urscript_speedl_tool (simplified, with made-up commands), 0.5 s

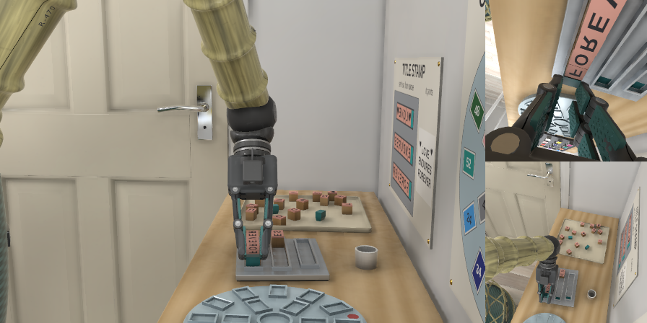R 15 295 836, 0 87 -49, 100 0 -1, 21. Camera 1150, 0 18 98, 100 1 0

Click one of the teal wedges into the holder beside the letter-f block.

speedl(in_tool([0.003, 0.000, 0.006, 0.00, 0.00, 0.00]), a=5)
rq_move(229)
